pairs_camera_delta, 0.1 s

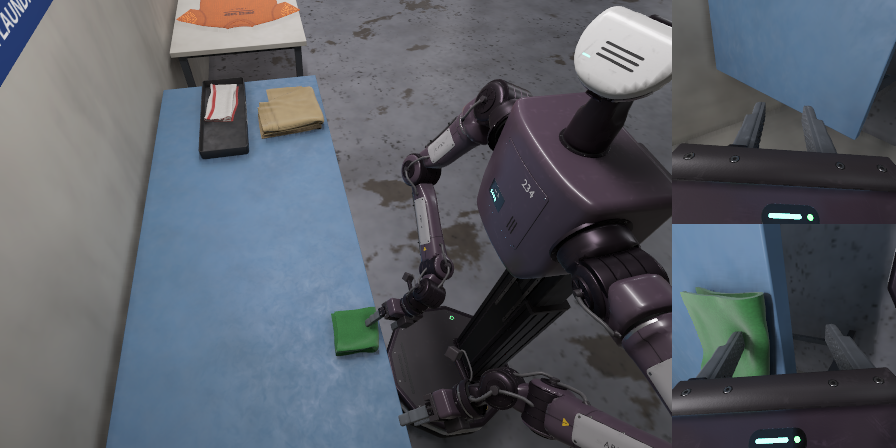R 139 304 1155, -54 56 63, 83 24 50, 90. L 158 407 794, -70 53 49, 69 32 64, 40. Base. Camera 1105, 0 -60 -80

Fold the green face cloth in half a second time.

R: position x=+1 y=+0 z=+1 rotation rx=+0.1 ry=-1.2 rz=+0.9 grip=-3 | base forward=+0 left=+0 turn_left=+0.0
